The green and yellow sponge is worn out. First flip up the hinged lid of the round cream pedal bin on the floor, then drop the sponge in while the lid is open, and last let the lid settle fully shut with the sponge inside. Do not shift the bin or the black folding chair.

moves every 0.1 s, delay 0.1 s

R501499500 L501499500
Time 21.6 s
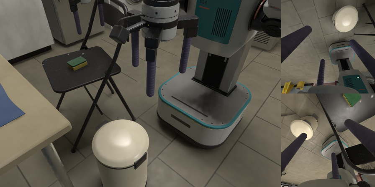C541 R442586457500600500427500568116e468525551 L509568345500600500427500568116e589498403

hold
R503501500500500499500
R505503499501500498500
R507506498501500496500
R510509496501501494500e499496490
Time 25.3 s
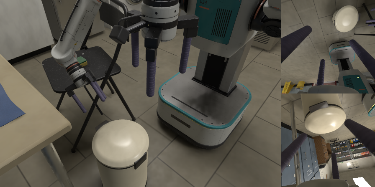C541 R453651406554570454530534589116e474535475 L509568345500600500427500568116e589498403

R498502498e501504496
Re500504497
hold
R501499500
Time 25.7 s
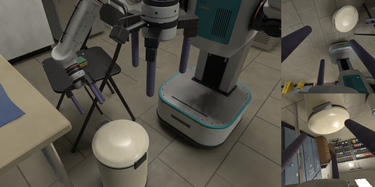C541 R452653405552571453532535588116e475535473 L509568345500600500427500568116e589498403

hold
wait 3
R502498501
hold
hold
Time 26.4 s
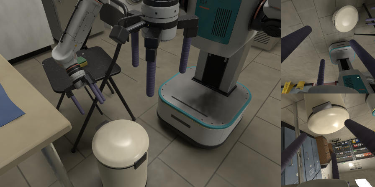C541 R452652405552571453532535588116e475535473 L509568345500600500427500568116e589498403

R503516498 L505488497
R506533496 L508476494
R509543495500501500500 L510468491
R510543493e498534487 L511466491
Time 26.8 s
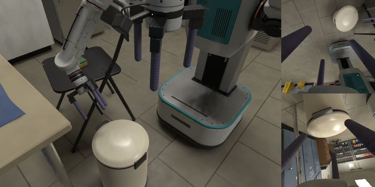C541 R454665403552571453533534588116e473544471 L511559342500600500427500568116e590497402

R514534491 L510470492
R515523487499501501500 L508478495
R515515486 L505488497
R514508488
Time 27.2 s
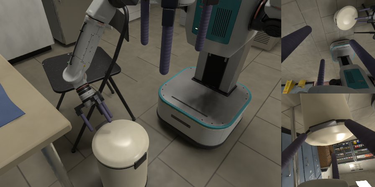C541 R460677398552571452533535588116e474553466 L514550339500600500427500568116e592497401

R509493491
R505479496 L501499501
R505468496
R507462494e511473498
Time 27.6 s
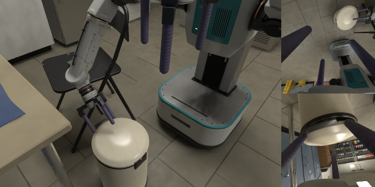C541 R463670396551571452533535587116e476546466 L514550340500600500427500568116e591497400

R510455491500500500500
R513451488501500500500
R516449486501499501500
R517450485501499501500e523468498
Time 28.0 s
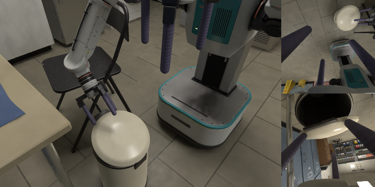C541 R468650391550573453533535588116e484530466 L514550339500600500427500568116e591497400

R519452483501499501500e526471496
R522455480501500501500
R524459477502500501500
R527462475502499501500
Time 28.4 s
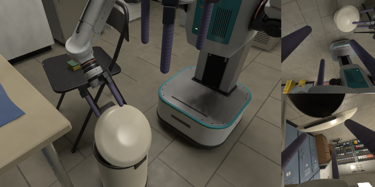C541 R477631383548575454533533589116e496517465 L514550339500600500427500568116e591498400

R529465473501499502500e529486491
R531469471e529489490
R534473469501500501500e527494489
R535477468501500501500e520497491
